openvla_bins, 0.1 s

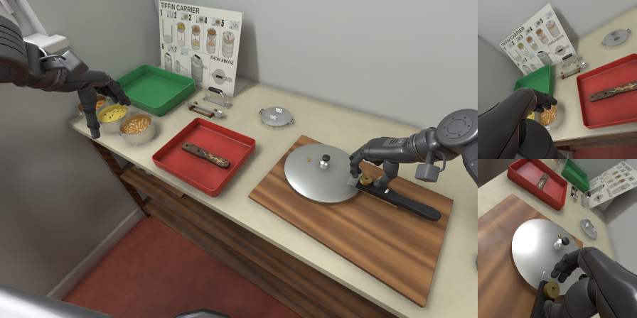R 319 45 592, 7 67 74, -69 -50 52, 35, tips 15 22 124, 24 72 125, 6 72 125, -10 40 66, -22 39 60. L -288 -97 536, 6 66 74, -22 74 -64, 96, tips 15 12 123, 21 -106 124, 4 -106 125, -13 -107 122, -28 -104 102. Base. Camera 1368, -7 -66 -75

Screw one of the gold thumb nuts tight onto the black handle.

128 129 129 125 101 98 94 128 128 128 128 128 128 128 128 128 128 128 128 128 128 128 128 128 128 128 128 128 255 128 128 128 128 128 128 128 128 128 128 128 128 128 128 128 128 128 128
